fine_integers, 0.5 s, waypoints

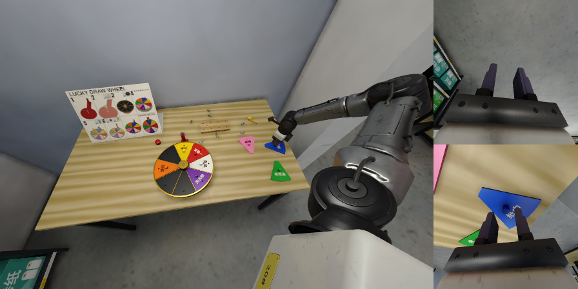R 174 -649 53, 0 0 -100, -25 -97 0, 34. L 360 330 187, 0 0 -100, -86 -51 0, 34. Base. Head -56 57. Camera 199 -58 739, 31 -46 -83, -83 -56 0
17398,-64932,5256,31159,-3941,28,3388,36016,33003,18726,-27220,15601,6,3382,0,0,0,-9768,9875

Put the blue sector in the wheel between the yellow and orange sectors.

17359,-64996,1907,31158,-3936,37,3388,36023,33014,18734,-27220,15600,6,3382,5,-6,-4,-9766,9875
